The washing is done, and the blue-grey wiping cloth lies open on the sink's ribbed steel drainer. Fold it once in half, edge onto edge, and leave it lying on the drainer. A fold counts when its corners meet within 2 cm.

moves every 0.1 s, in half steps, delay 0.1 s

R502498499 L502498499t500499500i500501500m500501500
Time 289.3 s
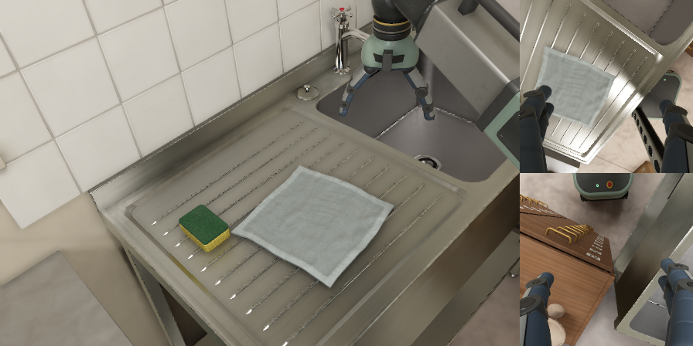C542 R683631434500600500405500530126t500425646i512574647m488574647e684579410 L542630434500600500595500470126t500575645i512426647m488426647e554579414

L502498499500494500500t500488500i500512500m500512500
L501498497498484501500i500512500m500512500
L502498496498474501500t500489500i500511500m500511500
L501498495498466501500t500493500i500511500m500511500
L501498495499464503500t500494500i500511500m500511500
L501498495499464503500t500495500i500511500m500511500
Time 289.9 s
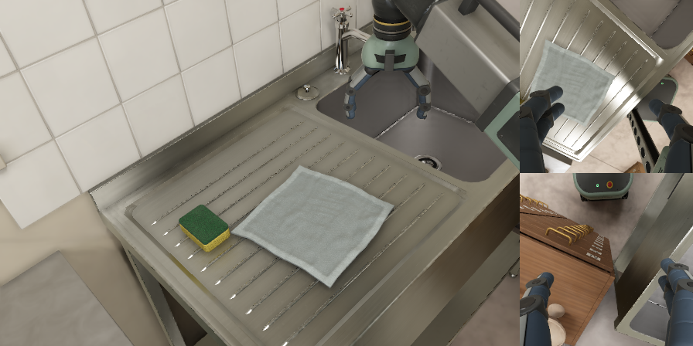C542 R683631434500600500405500530126t500425646i512574647m488574647e684579410 L542630434500600499598500480103t500561646i512441647m488441647e554579414

L501502495498464504500t500494500i500511500m500511500
L501506495498464504500t500493500i500511500m500511500
L503514494497462502500t500492500i500511500m500511500
L503522494499464503500t500491500i500512500m500512500
L503530494499464503500t500491500i500512500m500512500
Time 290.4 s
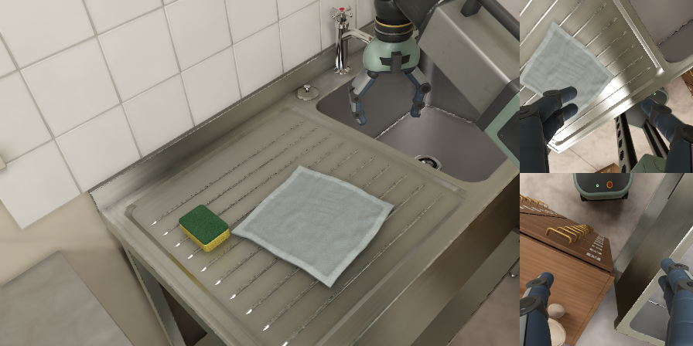C542 R683631434500600500405500530126t500425646i512574647m488574647e684579410 L542631433498600498600502504076t500551646i512458647m488458647e555579414

L501536495499464503500t500491500i500512500m500512500
L501540495499464503500t500492500i500512500m500512500
L501544495499464503500t500489499i500506499m500506499
L501546495499464503500t500488499i500506499m500506499
L501548495499464503500t500488500i500504500m500504500
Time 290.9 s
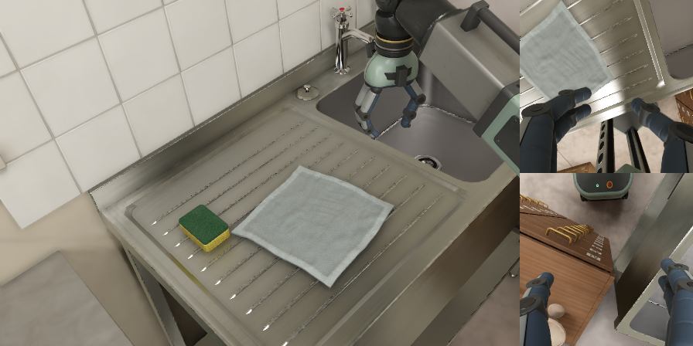C542 R683631434500600500405500530126t500425646i512574647m488574647e684579410 L542638432497600497596503527046t500538646i512475647m488475647e556585413

L501552495499462503500t500488500
L503556494499462503500t500498500i500503500m500503500
L501560495500464504500t500496500i500501500m500501500
L501566495500464504500t500497499i500503499m500503499
L501572495500464504500t500493498i500505499m500505499
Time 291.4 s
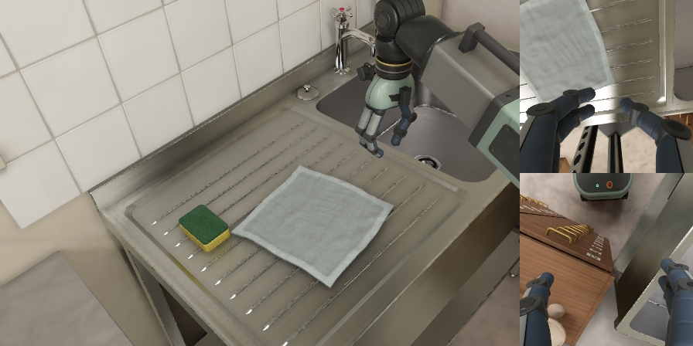C542 R683631434500600500405500530126t500425646i512574647m488574647e684579410 L542649431497600495587505550030t500525646i512479647m488479647e556594412

L502578492499464503500t500498500i500501500m500501500
L502584492501464502500i500498501m500498501
L500588493501466502500
L501588495501470502500i500498500m500498500
L501582495501474502500
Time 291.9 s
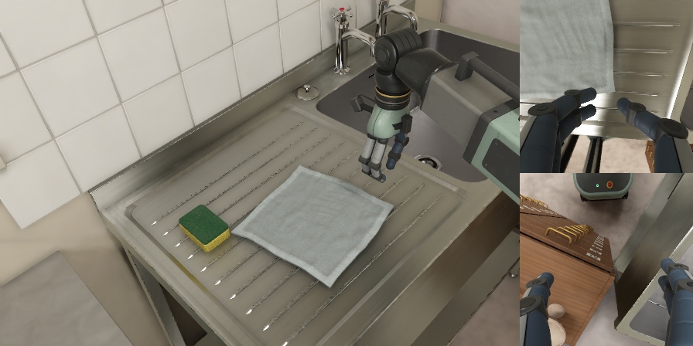C542 R683631434500600500405500530126t500425646i512574647m488574647e684579410 L542664429496600494573507568025t500522645i512480647m488480647e557606411

L501570495501478502500
L501556495501482502500
L501540495
hold
hold
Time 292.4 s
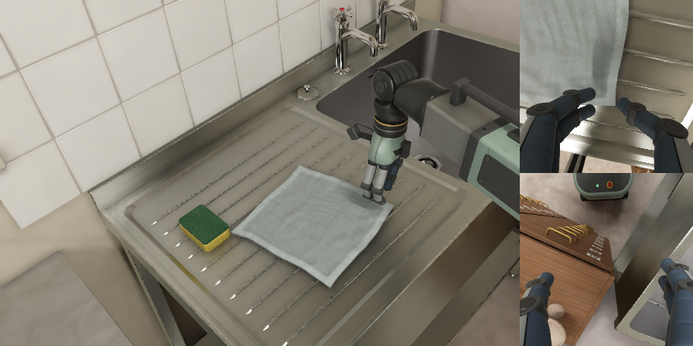C542 R683631434500600500405500530126t500425646i512574647m488574647e684579410 L542677429496600494562507578026t500522645i512479646m488479646e557617410

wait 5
L503496501
hold
hold
hold
hold
L502500499
L504504500
L506508499
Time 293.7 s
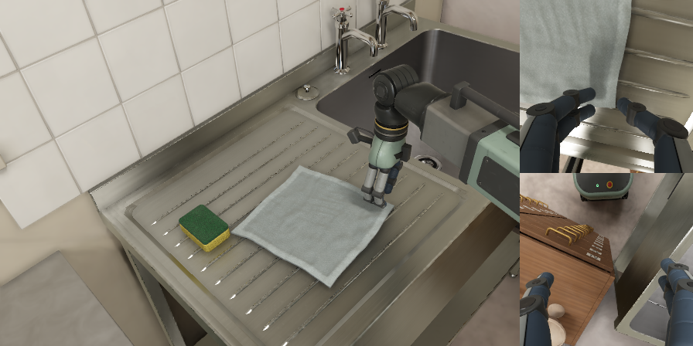C542 R683631434500600500405500530126t500425646i512574647m488574647e684579410 L542678428496600494561507579026t500522645i512479646m488479646e557618410

L506512499
L506512499
L504512500
L502512499
L502514499
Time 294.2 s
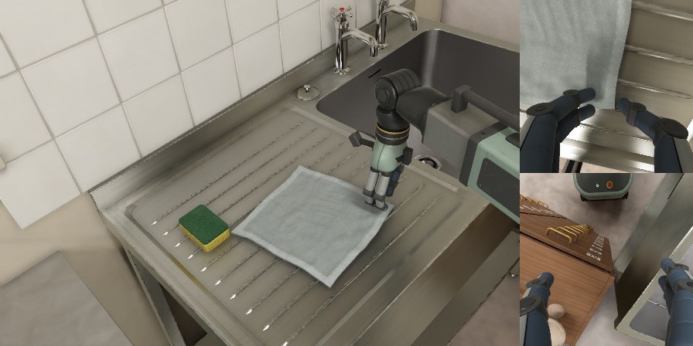C542 R683631434500600500405500530126t500425646i512574647m488574647e684579410 L543680428496600494561507579026t500522645i512479646m488479646e558620410

L500514500
L500514500
L500514500
L502514499
L502514499
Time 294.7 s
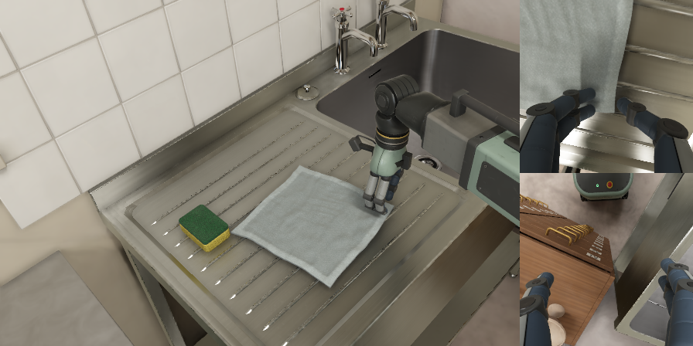C542 R683631434500600500405500530126t500425646i512574647m488574647e684579410 L543683428496600494561507579026t500522645i512479646m488479646e558622410

L502514499
L502498499t500501500
hold
hold
Lt500501501
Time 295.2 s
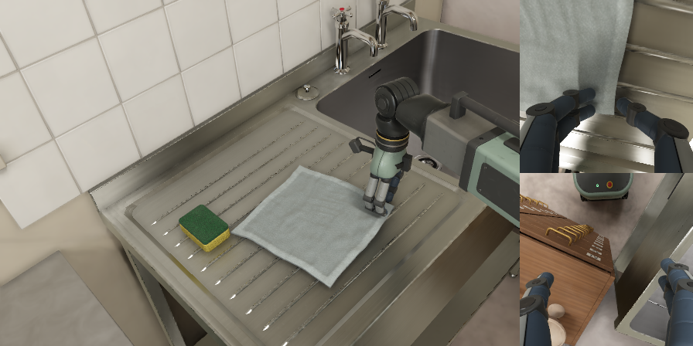C542 R683631434500600500405500530126t500425646i512574647m488574647e684579410 L543684428496600494561507579026t500521645i512479646m488479646e558623410

Lm500500501
Lt500501501i500500501
Lt500495500i500504500m500505500
Li500505500
Lt500494500i500505500m500506500
Lt500495500i500505500m500505500
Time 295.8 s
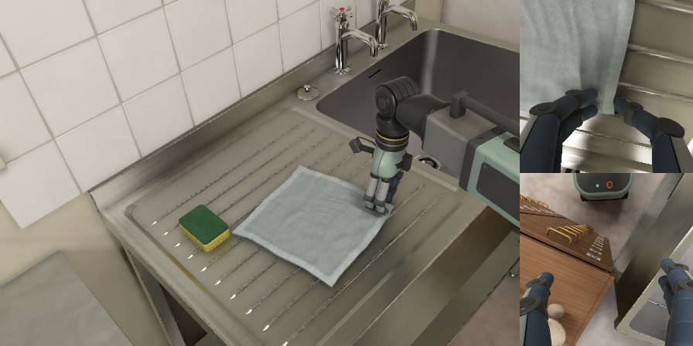C542 R683631434500600500405500530126t500425646i512574647m488574647e684579410 L543684428496600494561507579018t500518646i512482647m488483647e558622410

Lt500495500i500505500m500505500
L501502502t500495500i500505500m500505500
Lt500495500i500505500m500505500
Lt500495500i500505500m500505500
Lt500495500i500505500m500505500
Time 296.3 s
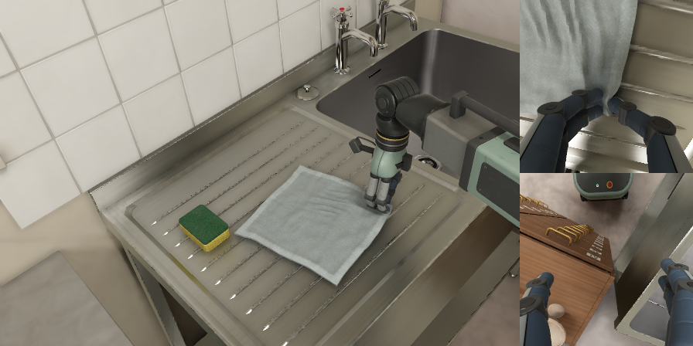C542 R683631434500600500405500530126t500425646i512574647m488574647e684579410 L543684428496600494561507579004t500511646i512489647m488490647e558623410

Lt500494500i500505500m500505500
Lt500494500i500505500m500505500
Lt500495499i500506499m500501499
L500502500t500498498i500507499m500501499
Lt500495498i500503499m500504499
Lt500491496i500505497m500506498
Lt500488495i500507496m500508497
